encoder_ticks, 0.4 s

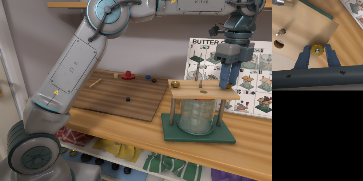R joints 46 32 -33 63 16 89 -115, 309 -513 177, -1 0 -100, 66 -75 0, 33. Torso joints 393. Base. Camera -259 -333 390, 89 17 -42, 19 -98 0
2567,2411,1678,2767,2232,3061,735,33,393,0,0,2048

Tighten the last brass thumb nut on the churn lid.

2566,2410,1676,2768,2232,3058,781,15,393,0,0,2048
